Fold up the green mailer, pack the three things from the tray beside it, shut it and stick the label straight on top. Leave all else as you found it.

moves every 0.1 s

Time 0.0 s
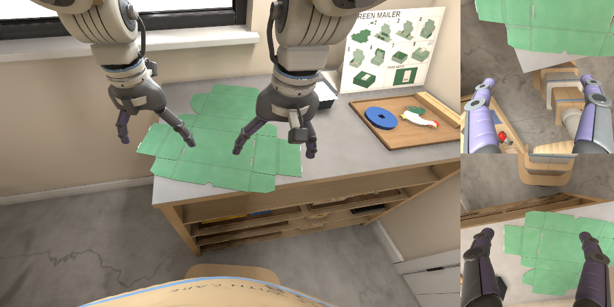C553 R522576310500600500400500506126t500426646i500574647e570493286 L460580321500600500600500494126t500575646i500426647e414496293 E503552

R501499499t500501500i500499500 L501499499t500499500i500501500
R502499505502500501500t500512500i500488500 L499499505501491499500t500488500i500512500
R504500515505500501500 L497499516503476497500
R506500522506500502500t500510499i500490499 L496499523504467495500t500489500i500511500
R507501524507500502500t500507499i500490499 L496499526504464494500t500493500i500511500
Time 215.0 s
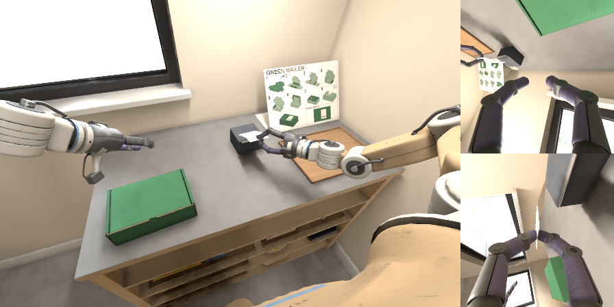C544 R524610384423523559510596476000t500493645i500505646e608553320 L442584344532570564406530515025t500521646i500480647e395541251 E468543

R458498473 L499507500499498499500
R459498473499499499500 L500506499499498499500
R459498473499499499500 L500506499499498499500
R460498473498499500500e477508515 L500506500499498499500
R460498473498500500500 L499507500499499499500
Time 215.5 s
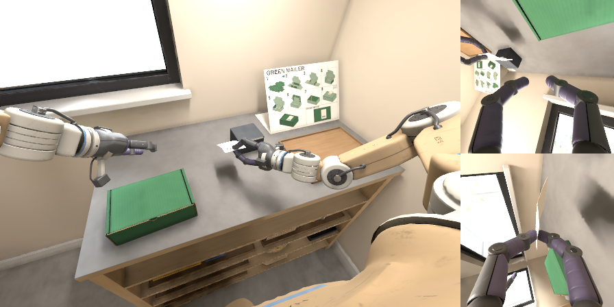C544 R502610370423526558511595472000t500493645i500505646e600557326 L442588345531571563406532510025t500521646i500480647e396543252 E468543

R459498473499500499500 L498507500498499499500
R459499473499499499500 L499506499498498499500
R460498473498499500500 L500506499
R460498473 L500506499499498499500
R460498473499500499500e460516509 L499506500
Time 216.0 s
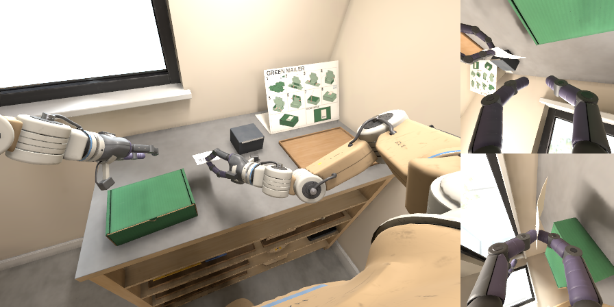C544 R483611358423528557512595470000t500493645i500505646e583566331 L442592346531572562406533507025t500521646i500480647e398545253 E468543

R460498473499500499500e458515507 L499506500499498499500
R459498472499500499500e457516503 L499506500
R460498473498500500500e457516499 L500506499499499500500
R459498472498500500500e456514497 L500506499498498499500
R460498472499499499500e456512495 L500506500
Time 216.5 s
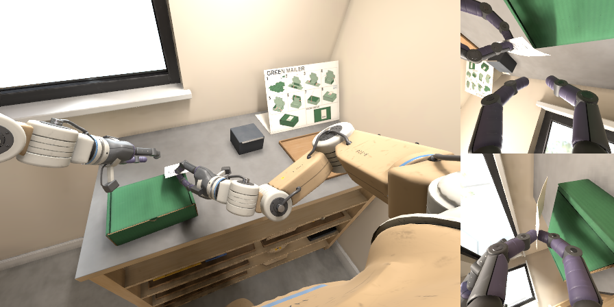C544 R459610343423531556513593467000t500493645i500505646e561575332 L442597347530573561406535503025t500521646i500480647e400547254 E468543

R460498473499499499500e458510492 L499506500499499499500
R463500475498500499500e462509490 L499506499499498499500
R478507481495500498500 L499506499499498499500
R494515488493500497500 L500509500499499500500
R504518492493500498500 L501518500498502500500
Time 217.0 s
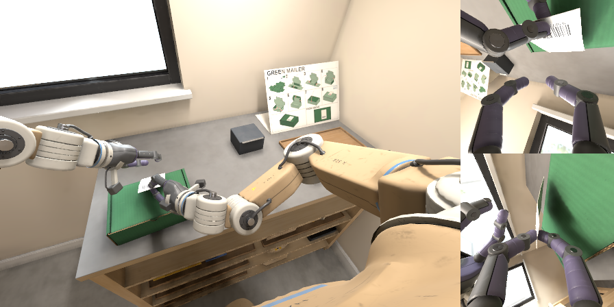C544 R445614333424537553517590461000t500493645i500505646e547579328 L442601348529574560407537500025t500521646i500480647e402549255 E468543

R505516493495500498500 L500528500498505499500
R503508495 L499532499499508500500
L498531497499509501500
R501499497500499500500 L499518497500506501500
R501498498
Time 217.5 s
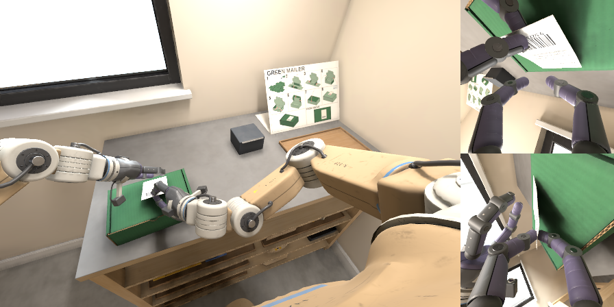C544 R446619331424541551518588457000t500493645i500505646e548581327 L441616348536576554407537510025t500521646i500480647e405554256 E468543

L501499498500501500500
hold
hold
L500508498
L500517498
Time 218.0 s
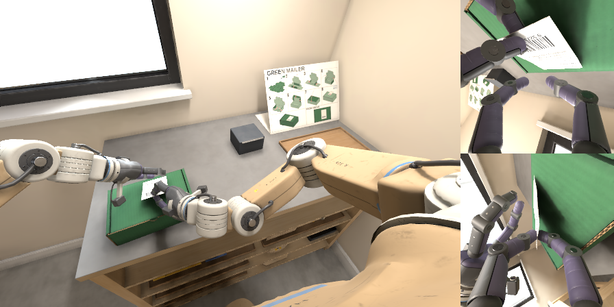C544 R446619331424541551518588457000t500493645i500505646e548581327 L441617348537576554408537511025t500521646i500480647e406555256 E468543

L500520498
L500518498
L501511498
hold
Lt500505502
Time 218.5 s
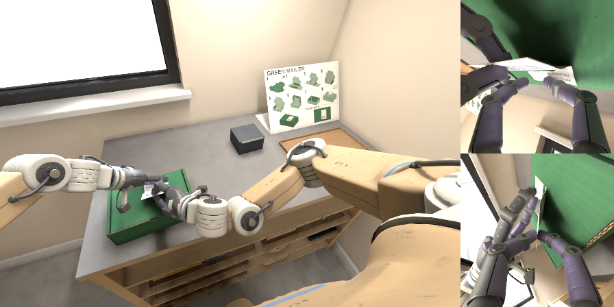C544 R446619331424541551518588457000t500493645i500505646e548581328 L441624348536576554408536511021t500517644i500480647e408559257 E468543

Lt500506503
Rt500507497i500489495 Lt500507503
R500498499t500502499i500496498 Lt500508503
R500497499t500499500i500501500
R500496500t500497500i500503500 Lt500509504
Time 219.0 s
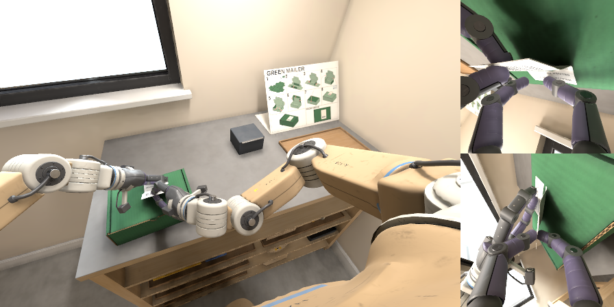C544 R446618331424541551518588457000t500492646i500506646e548581328 L441624348536576554407536511021t500517644i500480647e407559257 E468543

R500495500t500495500i500505500 L501503497t500510504
R500495499t500489500i500512500 Lt500511504
R501496498t500492500i500513500
R501496497i500512500 Lt500512503
R501497496
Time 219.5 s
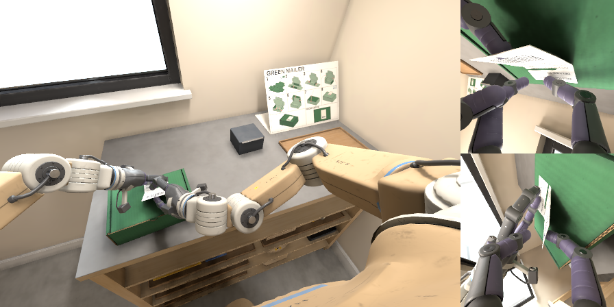C544 R446617331424541551518588457022t500482645i500521647e548580328 L441624348536576554407536511022t500518645i500480647e407559257 E468543

R501498496 Lt500513503
R501498496i500500499 Lt500513503
R501498496i500497499 Lt500514503
Ri500495499
R501498496i500494499 Lt500514504
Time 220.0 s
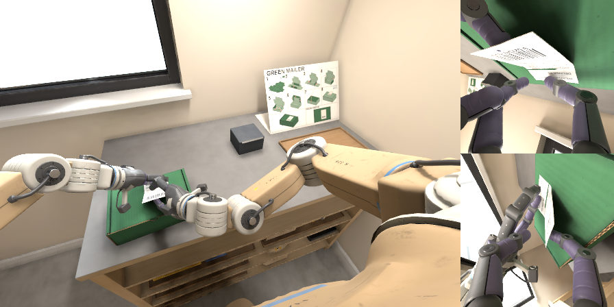C544 R446617331424541551518588457025t500482645i500524647e548580328 L442624348536576554408536511023t500519645i500480647e407559257 E468543

Rt500499501i500494499 Lt500515504
R501499496i500494499
Ri500494499 Lt500515504
R501499496i500494499
Ri500494499 Lt500516504
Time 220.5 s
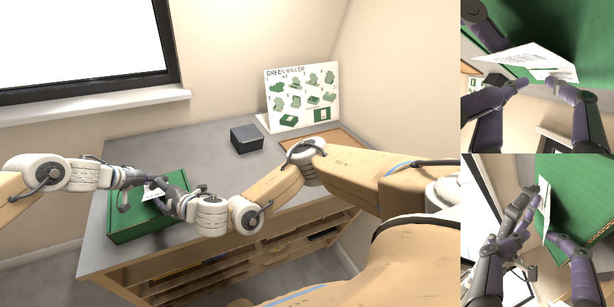C544 R446617330424541551518588457022t500481646i500519647e548580328 L442624348536576554408536511024t500520645i500480647e407559257 E468543

Ri500495498
R501498497
Ri500496498
R501499497
hold
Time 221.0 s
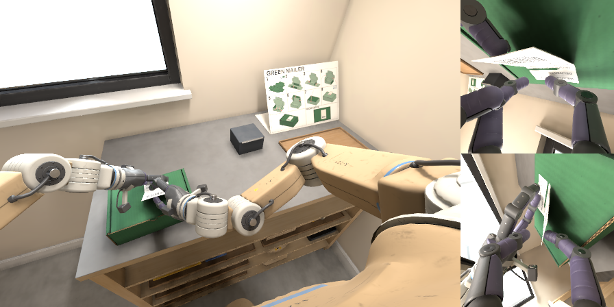C544 R446616330424541551518588457020t500481646i500517647e548580328 L442624348536576554408536511024t500520646i500480647e407559257 E468543

Ri500497498
R501499498i500502501 Lt500515503
Ri500503501
R501499498i500503501 Lt500514503
R504498492500496500500
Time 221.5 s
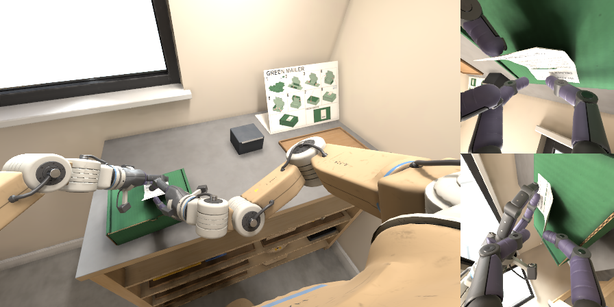C544 R446616330424541551518588457019t500481646i500517646e547581328 L442624348536576554408536511025t500521646i500480647e407559257 E468543

R508498485500492500500
R510498482500490500500
R509500481500490500500 Lt500513503
R509512479499494499500
R510524477498497498500
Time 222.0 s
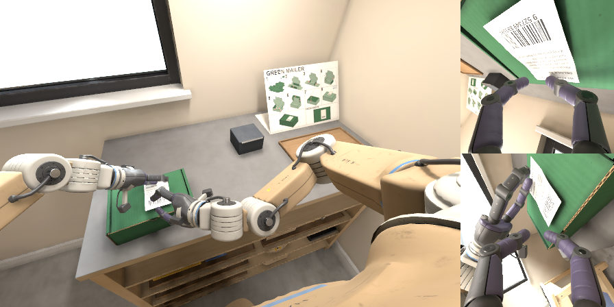C544 R450618321418542539525588459020t500481646i500518646e554581329 L441624348536576554408536511025t500521646i500480647e407559257 E468543

R510530477498499498500
R509530479499500497500 Lt500513502
R505525490504501496500 Lt500512502
R500520502511501496500 L499504496
R496518508514501496500e484509490 L502504490
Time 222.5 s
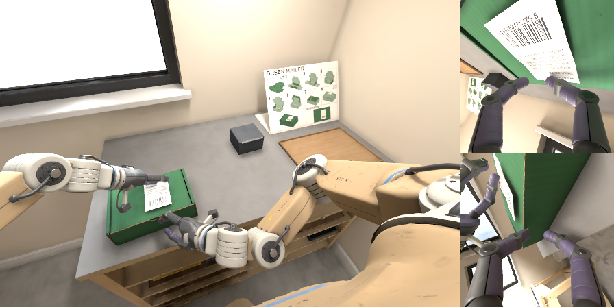C544 R454633314420544541530588464020t500481646i500518646e551590322 L442624348536576554408536511025t500521645i500480647e407559257 E468543

R496517508513501496500 L504505483t500511503
R498509505508501497500 L506505477
Rt500499500 L507505476t500508503
R500500502501501499500 L508506478499500499500
Rt500498500 L508507478t500505502
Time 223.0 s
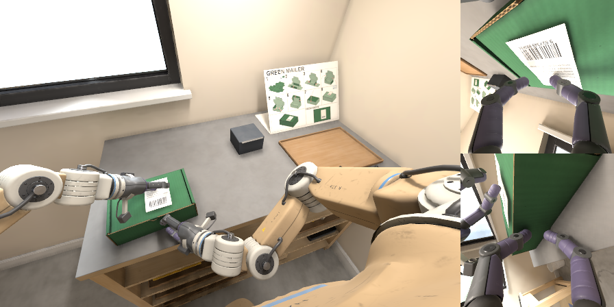C544 R453637316422541547534591475017t500484645i500518646e547592319 L445623341536574557407536512032t500528648i500480647e399562251 E468543

Rt500497501 L509509473t500500501
Rt500496502 L509508474t500501501
Rt500496502 L509508477t500502501
Rt500496502 L509506479t500502500e493502493
Rt500495502 L509506478e493503492
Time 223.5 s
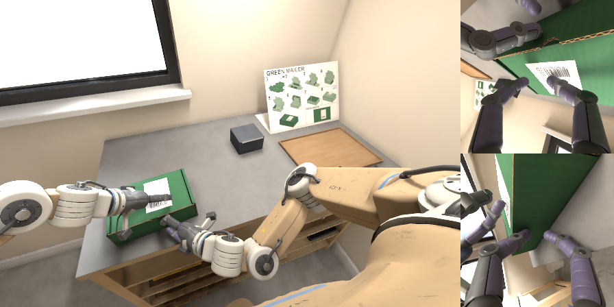C544 R453638316422542547534591476018t500483645i500518646e547592319 L449624331536575556407536512026t500522647i500480647e394565246 E468543

L508505480
L505504486
Rt500494502 Lt500504501
hold
Rt500494503
Rt500493503
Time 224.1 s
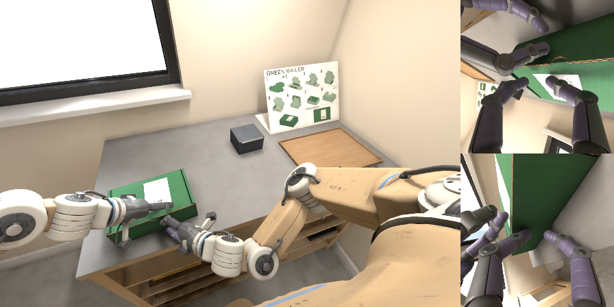C544 R453638317422542547534591476018t500483646i500518646e547592319 L450625326536575555408536511025t500521646i500480647e392566244 E468543

L501503497499500500500
hold
R500496502499499500500t500487502i500506500 L501501497t500511501i500494500
R508489497500493501500t500475501i500515500 L500488497t500519501i500487500
R517480492501487501500t500473500 L498473497t500521501
R526471495501489504500t500481498i500510500 L493462494501499500500t500510500
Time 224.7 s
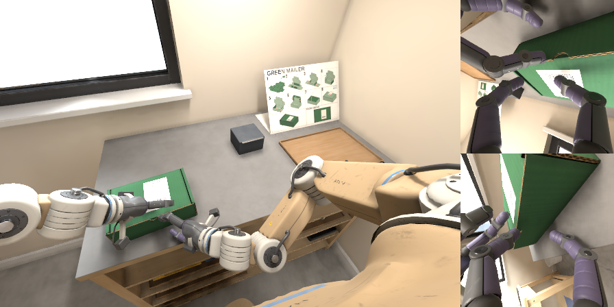C544 R457634315418541540536591479051t500461647i500529646e553589323 L450620325536575555408536511051t500537647i500470647e392563243 E468543

R531464502502493507500t500501499 L488460488t500498500i500497500
R533460507503497509500t500509499 L484461484t500494500
R534459510503499510500t500510500e545486504 L482463482
R534459512503500511500t500506500e548485500 L480463481
R532461512503500510500e543482499 L481465483
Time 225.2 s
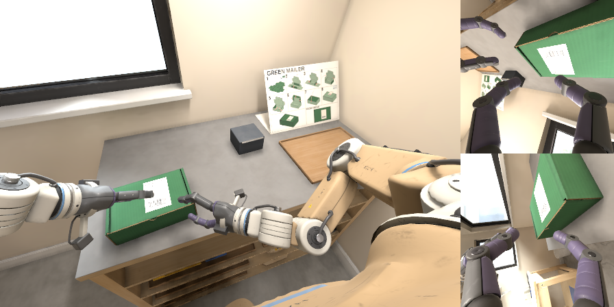C544 R474614319411527536523596486051t500465646i500533646e575580327 L442600317535575556407536511051t500535647i500467647e382553237 E468543

R520475506502500507500e524487500 L489478489
R507490502
hold
hold
hold
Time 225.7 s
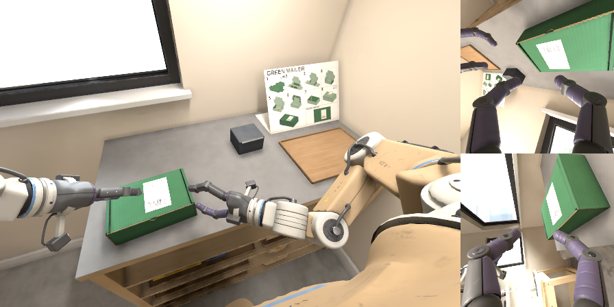C544 R478608321409521536517598487050t500466646i500533646e582577327 L439595315536575556407536511051t500535647i500467647e380549235 E468543

hold
hold
hold
hold
hold
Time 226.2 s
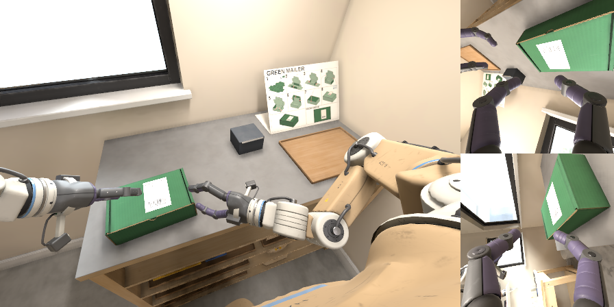C544 R478608321409521536517598487050t500466646i500533646e582577327 L439595315536575556407536511051t500535647i500467647e380549235 E468543

hold
hold
hold
hold
hold
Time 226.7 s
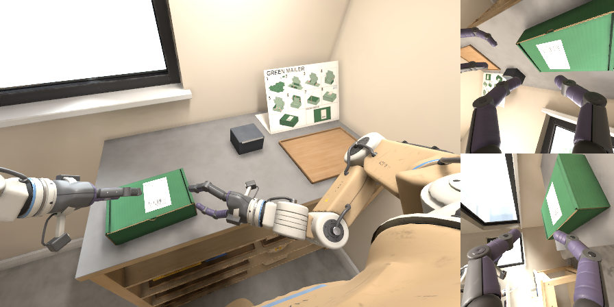C544 R478608321409521536517598487050t500466646i500533646e582577327 L439595315536575556407536511051t500535647i500467647e380549235 E468543

done
